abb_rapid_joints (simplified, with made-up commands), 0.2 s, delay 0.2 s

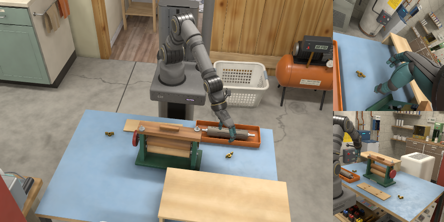R joints -26 23 6 97 4 24 -10, 495 289 1012, 0 -1 -100, 79 61 -1, 65, tips 12 1 105, 20 78 105, 5 78 105. Torso joints 577. Base. Camera 1471 199 2024, -72 -12 -68, -16 99 0
MoveAbsJ [-26.2,22.9,5.7,97.0,4.3,23.8,-10.1], v10, fine, tool0;
g_MoveTo 64.7;
Set_thumb [12.5,0.6,104.6];
Set_index [20.3,77.9,105.2];
Set_middle [5.1,77.9,105.4];
Set_torso [577.4];
Set_base [0.0,0.0,0.0];

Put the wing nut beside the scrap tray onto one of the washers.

MoveAbsJ [-25.5,37.0,10.1,97.2,4.7,9.6,-15.8], v300, fine, tool0;
g_MoveTo 64.6;
Set_thumb [12.6,0.0,104.6];
Set_index [20.3,78.1,105.2];
Set_middle [5.0,78.0,105.4];
Set_base [-0.1,0.0,0.0];
